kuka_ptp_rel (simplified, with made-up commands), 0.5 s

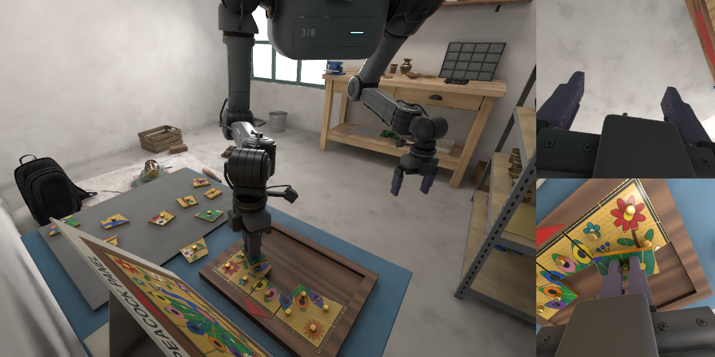R joints -1 5 -8 101 26 -101 52, 418 -257 72, -1 -1 -100, -94 -35 1, 11. L joints -40 -4 3 127 15 -87 -20, 200 275 52, 0 0 -100, 0 -100 0, 94. Torso joints 489. Base. Camera 843 -271 496, -86 10 -49, 12 99 0

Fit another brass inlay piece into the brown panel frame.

R: PTP_REL {A1 8.04, A2 -4.10, A3 -3.36, A4 -11.30, A5 -6.76, A6 3.76, A7 -7.18}
R: GRIP(0.0)
L: PTP_REL {A1 -0.12, A2 0.01, A3 -0.09, A4 0.02, A5 0.01, A6 0.07, A7 0.06}
